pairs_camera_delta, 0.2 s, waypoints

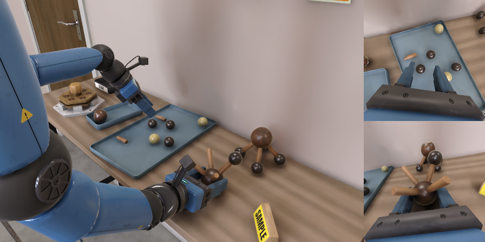R 74 144 737, 67 -12 73, 73 33 -61, 58. L -106 -40 963, 56 63 54, 28 47 -84, 49. Base. Camera 1327, -4 -86 -50

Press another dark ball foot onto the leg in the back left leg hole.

R: position x=+0 y=+2 z=+1 rotation rx=-0.2 ry=-0.3 rz=+0.3 grip=-10 | L: position x=-4 y=+1 z=+8 rotation rx=+0.3 ry=-0.4 rz=-0.6 | base forward=+0 left=+0 turn_left=+0.0
